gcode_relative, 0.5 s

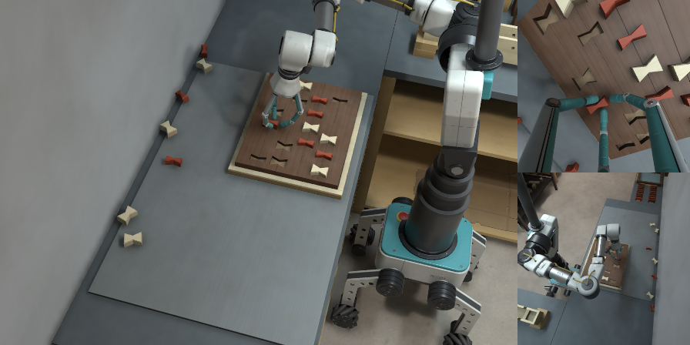R 531 77 870, 13 -2 -99, -49 87 -9, 25, tips 0 -19 199, 17 10 200, -16 9 199. Base. Camera 257 1370 2259, 15 -61 -78, -96 -27 2

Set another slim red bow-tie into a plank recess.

G91 G1 X15.6 Y-8.2 Z5.2 A1.4 B7.0 C-27.5 S25.9
M100 (thumb) 0.0 -1.1 0.1
